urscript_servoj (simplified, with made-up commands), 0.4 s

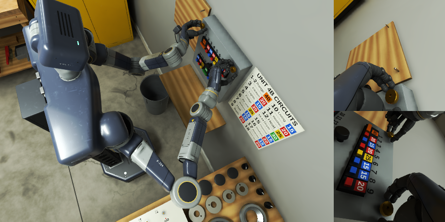R joints 62 90 -95 107 -57 -19 69, 616 -154 1332, 100 -3 0, 3 95 31, 36, tips 15 21 124, 24 72 125, 6 72 125, -10 41 66, -21 39 59. L joints -11 50 -30 92 -52 -94 147, 622 113 1335, 100 -3 -1, -3 -98 21, 36, tips 15 -21 125, 24 -72 125, 6 -73 126, -10 -41 65, -21 -40 58. Torso joints 717. Base. Camera 141 -443 1989, 20 34 -92, 90 -44 3
right: servoj([1.0778, 1.5690, -1.6603, 1.8591, -0.9872, -0.3330, 1.2046])
right: rq_move(159)
right: set_thumb([0.015, 0.021, 0.124])
right: set_index([0.024, 0.072, 0.125])
right: set_middle([0.006, 0.072, 0.125])
right: set_ring([-0.010, 0.041, 0.066])
right: set_little([-0.021, 0.039, 0.059])
left: servoj([-0.1849, 0.8654, -0.5251, 1.6087, -0.9091, -1.6442, 2.5634])
left: rq_move(158)
left: set_thumb([0.015, -0.021, 0.125])
left: set_index([0.024, -0.072, 0.125])
left: set_middle([0.006, -0.073, 0.126])
left: set_ring([-0.010, -0.041, 0.065])
left: set_little([-0.021, -0.040, 0.058])
set_torso([0.717])
set_base([0.000, 0.000, 0.0000])

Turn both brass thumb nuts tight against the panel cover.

right: servoj([1.0782, 1.5654, -1.6582, 1.8589, -0.9901, -0.3332, 1.2075])
right: rq_move(189)
right: set_thumb([0.015, 0.030, 0.123])
right: set_index([0.024, 0.067, 0.124])
right: set_middle([0.006, 0.069, 0.124])
right: set_ring([-0.010, 0.041, 0.065])
right: set_little([-0.022, 0.040, 0.059])
left: servoj([-0.1857, 0.8663, -0.5281, 1.6050, -0.9116, -1.6433, 2.5625])
left: rq_move(194)
left: set_thumb([0.015, -0.028, 0.125])
left: set_index([0.024, -0.064, 0.126])
left: set_middle([0.006, -0.066, 0.126])
left: set_ring([-0.010, -0.040, 0.065])
left: set_little([-0.021, -0.039, 0.060])
set_base([0.000, 0.000, -0.0002])
